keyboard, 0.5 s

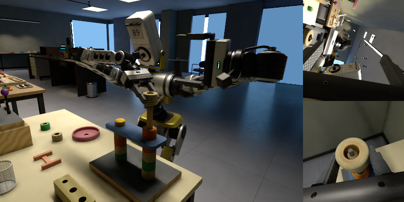R -2 175 643, 52 60 -61, -76 -1 -65, 53. L 81 34 522, -86 -2 51, -5 -99 -13, 110. Base. Camera 533, 1 28 96, 100 -2 0

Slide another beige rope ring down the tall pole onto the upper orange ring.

R> f82 x9
